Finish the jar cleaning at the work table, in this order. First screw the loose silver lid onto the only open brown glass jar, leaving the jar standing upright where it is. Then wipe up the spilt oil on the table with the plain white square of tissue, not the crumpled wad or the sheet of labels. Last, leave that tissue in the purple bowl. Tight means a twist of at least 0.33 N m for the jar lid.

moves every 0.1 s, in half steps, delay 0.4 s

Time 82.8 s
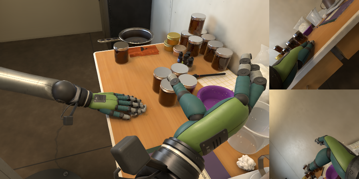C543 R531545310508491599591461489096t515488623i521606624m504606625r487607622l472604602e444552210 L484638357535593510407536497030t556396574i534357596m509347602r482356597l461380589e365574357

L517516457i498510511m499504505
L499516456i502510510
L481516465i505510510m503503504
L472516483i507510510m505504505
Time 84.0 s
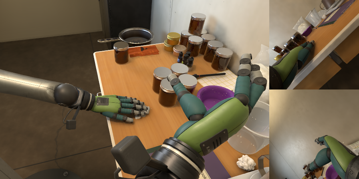C543 R531545310508491599591461489096t515488623i521606624m504606625r487607622l472604602e444552210 L486638354535593510407535495030t556396574i531356596m507346601r482356597l461379588e368574353

L520518498i492511512m495505505
L514516496i493512511m496505505
L491518514i495511511
L472518535
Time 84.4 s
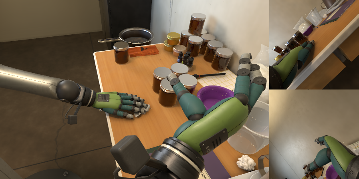C543 R531545311508491599591461489096t515488623i521606624m504606625r487607622l472604602e444552210 L488638357536593510407536497030t556396574i533356596m507346602r482356597l461379588e368574358

L460518548i496510510m499503503l500501501
L455518551l499498497
L453518550
L454518549m499504504
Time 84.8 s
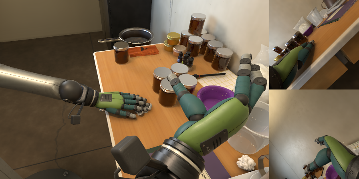C543 R531545310508491599591461489096t515488623i521606624m504606625r487607622l472604602e444552210 L489638358536593510407536497029t556396574i527357597m504347602r482356597l461379588e370574358

L454518549
L456518547
L460520542i497512511
L467518534
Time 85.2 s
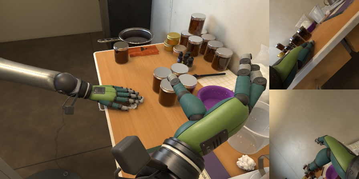C543 R531545310508491599591461489096t515488623i521606624m504606625r487607622l472604602e444552210 L481638368535593510407535497030t556396574i527356597m504347602r482356597l460380588e363574367

L477518520m499504505
hold
Lm500504506
Li496513512
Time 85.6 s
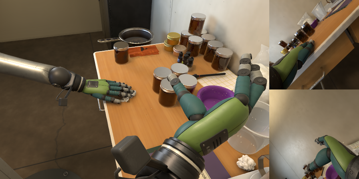C543 R531545310508491599591461489096t515488623i521606624m504606625r487607622l472604602e444552210 L474638376535593510407535497030t556396574i527356596m504346601r482356597l460379588e356573374

Lm499505506
Lm499503504
L492518506i497513512
Lm499503503
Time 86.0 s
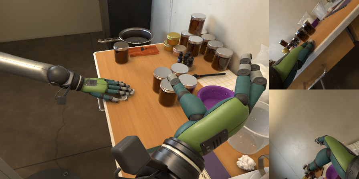C543 R531545310508491599591461489096t515488623i521606624m504606625r487607622l472604602e444552210 L473638377535593510407535497031t556396574i527356596m505345601r482356597l460379588e354572376

hold
Li498513513m499503502
Lm499503502
Ll500498497
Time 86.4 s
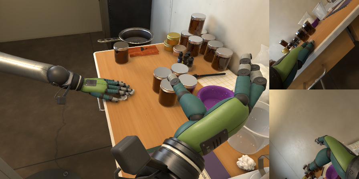C543 R531545310508491599591461489096t515488623i521606624m504606625r487607622l472604602e444552210 L473638377535593510407536497030t556396574i526356596m505346602r482356597l460379588e354572376

Lm498503502
Lm498503501
Lm498502500
Li499512511m498500497
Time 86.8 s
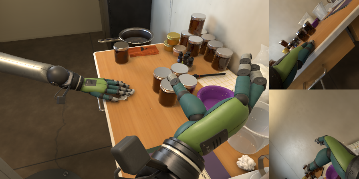C543 R531545310508491599591461489096t515488623i521606624m504606625r487607622l472604602e444552210 L473638377536593510407536497029t556396574i526357597m505347602r482356597l460379588e354572376

Lm499501499
Lm500503502
Li498514513
hold
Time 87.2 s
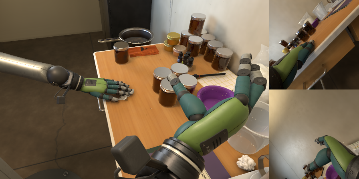C543 R531545310508491599591461489096t515488623i521606624m504606625r487607622l472604602e444552210 L473638377536593510407536497029t556396574i526356597m503347601r482356597l461379588e354572376

Lm501502503
Li498514513m501502504
Lm501503505
Lm501504506
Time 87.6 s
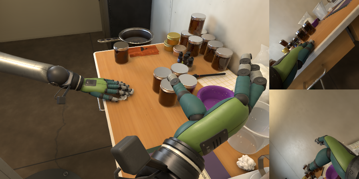C543 R531545310508491599591461489096t515488623i521606624m504606625r487607622l472604602e444552210 L472638377535593510407536496029t556396574i527356596m503348600r482356597l461379588e354572376

Lm501503504
Lm501502503
Li497514513m501502503
hold
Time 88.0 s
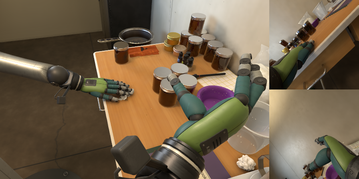C543 R531545310508491599591461489096t515488623i521606624m504606625r487607622l472604602e444552210 L473638377535593510407536496030t556396574i527356596m504347601r482356597l461379588e354572376

hold
hold
Li497514514m500503504
hold
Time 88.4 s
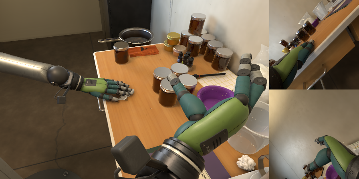C543 R531545310508491599591461489096t515488623i521606624m504606625r487607622l472604602e444552210 L473638377535593510407536496030t556396574i527356596m504346601r482356597l461379588e354572376

hold
L494518505501498511500i497515514
Li497515513m501503503
Lm501503502
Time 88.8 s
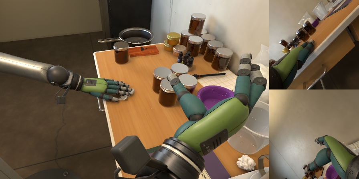C543 R531545310508491599591461489096t515488623i521606624m504606625r487607622l472604602e444552210 L472638377535593510407536496030t556396574i527356596m504346602r482356597l461379588e354572376

hold
hold
hold
Li497514513
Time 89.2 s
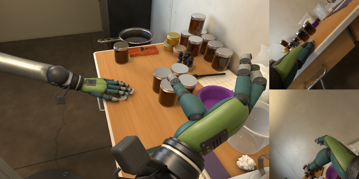C543 R531545310508491599591461489096t515488623i521606624m504606625r487607622l472604602e444552210 L473638377536593510407536496029t556396574i527357597m504347602r482356597l461379588e354572375

hold
hold
Lm501502502
hold
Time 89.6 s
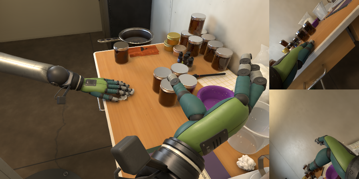C543 R531545310508491599591461489096t515488623i521606624m504606625r487607622l472604602e444552210 L473638377536593510407536496029t556396574i527357597m504347602r482356597l461379588e354572376

Ll500501501
Lm500502503l499498497
hold
hold
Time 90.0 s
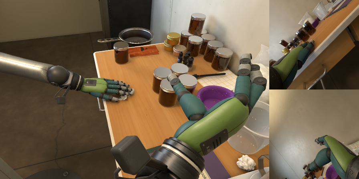C543 R531545310508491599591461489096t515488623i521606624m504606625r487607622l472604602e444552210 L473638377536593510407536496029t556396574i527356597m505347601r482356597l461379588e354572376

hold
hold
hold
hold
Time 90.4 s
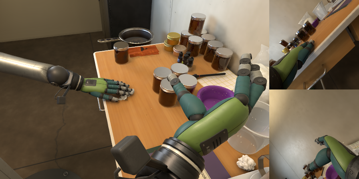C543 R531545310508491599591461489096t515488623i521606624m504606625r487607622l472604602e444552210 L473638377536593510407536496030t556396574i527356597m504346602r482356597l460380589e354572376

hold
hold
hold
Li497515514
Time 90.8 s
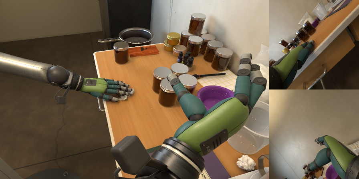C543 R531545310508491599591461489096t515488623i521606624m504606625r487607622l472604602e444552210 L473638377536593510407536497030t556396574i527356597m504346602r482356597l460379588e354572375

hold
hold
hold
hold
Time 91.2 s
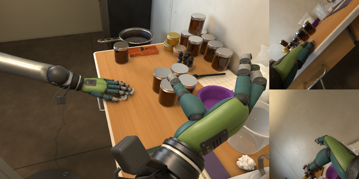C543 R531545310508491599591461489096t515488623i521606624m504606625r487607622l472604602e444552210 L473638377536593510407536497030t556396574i527356597m504346602r482356597l460379588e354572375

hold
hold
hold
hold
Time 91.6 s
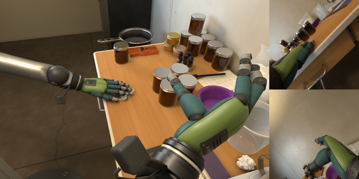C543 R531545310508491599591461489096t515488623i521606624m504606625r487607622l472604602e444552210 L473638377536593510407536496030t556396574i527356597m504347602r482356597l460379588e354572375

Lm500502503
hold
hold
Ri498500500m500487500r500495501 Ll500498497
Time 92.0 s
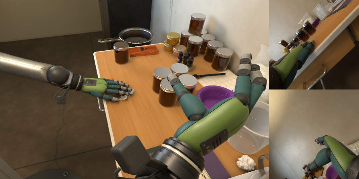C543 R531545310508491599591461489096t515488623i521606624m504606625r487607622l472604602e444552210 L473638377536593510407536496030t556396574i527356597m504347602r482356597l460379588e354572375

Ri496500500m500461491r500472499l501485506
Ri495500500m501444468r501440477l505454502 Lm500502502
Rm502453454r502441452l507437478
Ri498500500m502477460r505466447l506453454
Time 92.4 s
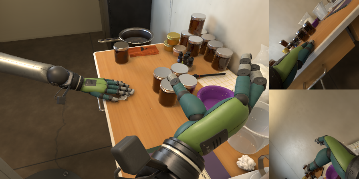C543 R531545310508491599591461489096t515488623i521606624m504606625r487607622l472604602e444552210 L473638377536593510407536497030t556396574i527356597m504346602r482356597l460379588e354572375

Rm501494479r503492468l504481457 Lm500503503
Rr500500492l500499478
Rm500500498r500500498l501500496
Rr499500498l501501498 L496518501
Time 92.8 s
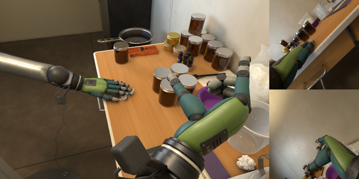C543 R531545310508491599591461489072t515488623i516604624m505546588r490542588l476546594e444552210 L473638377536593510407536497030t556396574i527356597m504346602r482356597l461380588e354572375

L505518489m501503503
Rl500500498 L518518474e530504484
Rl500500499 L529520461e539506474
L533520454i504514513e545506470
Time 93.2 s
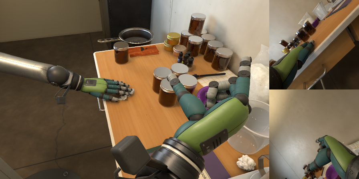C543 R531545310508491599591461489072t515488623i516605624m506544575r490540568l479538562e444552210 L473638377536593510407536497030t556396574i527356597m504347602r482356597l461380588e354572376

L532518449i507514513m502502502e545504468
L531518447i509514513e545502470
L530520444i511514512
L527520446i512514512m503501502
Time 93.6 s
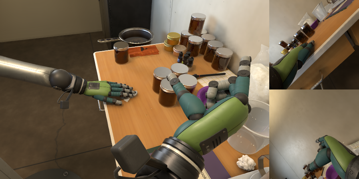C543 R531545311508491599591461489072t515488623i516605624m506544575r490540566l479539560e444552210 L478638372536593511407537495029t556396574i518358598m503347602r482356597l461380588e357573371

L526520441i513513512e541498475
L525520441i513514512e541496483
L522520442i513514513e540496487
L521520446i512514513e540496493
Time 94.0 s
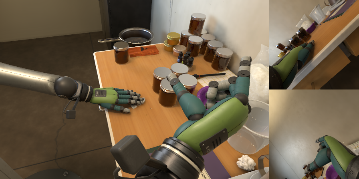C543 R531545311508491599591461489072t515488623i516605624m506544575r490540566l479539560e444552210 L485638362536593511407537494029t556396574i519358597m503347602r482356597l461380588e365574361

L522520456i512514513e541494502
L523518467m501503503e542494513
L522518484e542494526
L518520501i507515513e539496535
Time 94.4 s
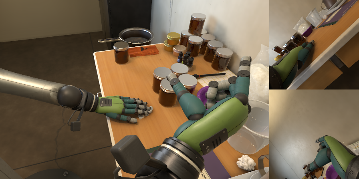C543 R531545311508491599591461489072t515488623i516605624m506544575r490540566l479539560e444552210 L491638351536593510407537494030t556396574i525356596m505346602r482356597l461380588e371573353

L509520519i505514513e529496549
L499520529i502514513e520498558
L488520532i498513512m499502501e507498559
L476520530m498502501e495500549
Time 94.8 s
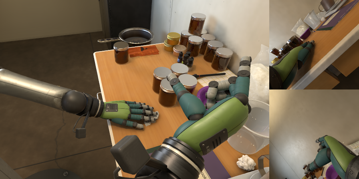C543 R531545310508491599591461489072t515488623i516605624m506544575r490540566l479539560e444552210 L496638347536593510407537494029t556396574i531357597m506347602r482356597l461379588e377572353

L469520518i492513513m497502502
R500500500 L470522501i491514514
L480520483i490514514m498502503
L491520474i490515514m499502503
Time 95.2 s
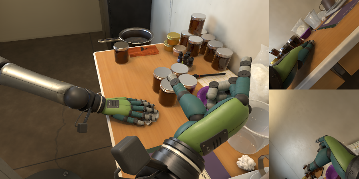C543 R531545310508491599591461489072t515488623i516605624m506544575r490540566l479539560e444552210 L496638351536593510407536497029t556396574i539357596m507347602r482356597l461379588e378573362

L502520471i493516514e522496490
L513520477i498516514m501503504e534494506
L520520489i503515514m502503504e541492517
R502502501 L520520504i507514513m503503503e540490525
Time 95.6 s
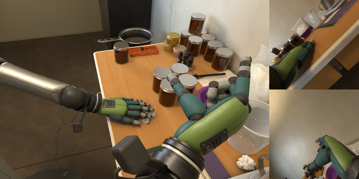C543 R531545311508491599591461489072t515488623i516605624m506544575r490540566l479539560e444552210 L493638350535593510407535496030t556396574i528356596m502346601r482356597l461379588e375573363

L509520519i508514513e530492539
R502502501498500499500t500503501i500498501 L500520527i508513513m502502502l500501501e521494540
R500508500492498493500t500508501i500492501 L499520510i505513512l499498497
R494514498483496486500t500511501i500489501 L502522488
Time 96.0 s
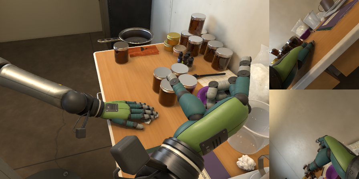C543 R531545310508491599591461489072t515488623i516605624m506544575r490540566l479539560e444552210 L496638346536593510407537495029t556396574i519358597m503347602r482356597l461379588e379572362

R490522497473494479500t500512501i500488501 L504520474e529494494
R486528498463492472500t500512500i500488500 L504520468i503513512m500501502e533492502
R486530498459492471500t500512500i500487500 L504520466e533492502
R484532499459492471500t500511500 L501516469i508513512m501502502l500498497e529492502
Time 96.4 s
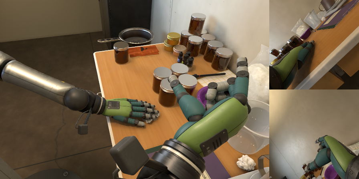C543 R530546310507495600590457492063t515493624i516600625m506544575r490540566l479539560e444551210 L497638349536593510407537496029t556396574i527357597m505347603r482356597l461380589e380572366

R484532499459490469500t500510500i500491500m500500499r500501499l500500499 L498496480e519494520
R484532499457490468500t499500500i500498500m500499500r500501500l501500500 L494470492i509513512m502502501e506496535
R484530499459492469500t500502500i500496500 L487436502i507510509m501500499e489498549
R481532500459492469500t500499500i499502500 L475408513i504504503m500498498e474498559
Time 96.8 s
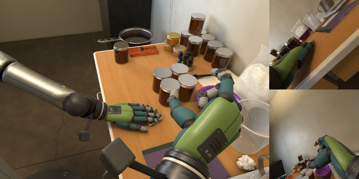C543 R527553310503521598579440510041t515508625i516584625m506544575r490540566l479539560e449544204 L498638343536593510407536494030t556396574i522357597m504346602r482356597l460379588e384571365

R481532500459490471500t500501500 L454408534i498492493m499498498e454498569
R481532500457490470500m500501500 L434422553i495489489
R480532502457492468500 L422434564i495491492
R480534502459492469500 L420440570i497495494
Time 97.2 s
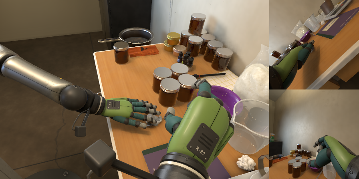C543 R523561309506549587562430535033t515513625i516578625m506543574r490540566l479539560e453536199 L496628342532594511406533495022t556396574i532369609m505348603r482356597l461380589e383571371

R480534502459490469500 L417442573500498500500
R479534502459490469500 L416444575
R479534502459492471500 L418450575499498498500
R478536504457492470500 L417454581499496496500
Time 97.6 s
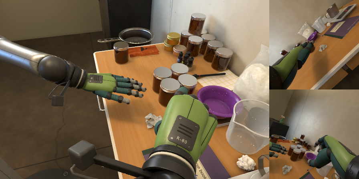C543 R520570309516571568542433561034t515513625i515581625m506544574r490541566l479539560e457528196 L481611354531594511405532496029t556396574i527358599m504347602r482356597l461380589e369570386

R479536506459492469500 L417460581498494493500i500500501
R480540511459492469500 L418464582499494491500
R479550533459490471500 L420468584499492489500e402422547
R482562559461490471500 L419470586497492489500
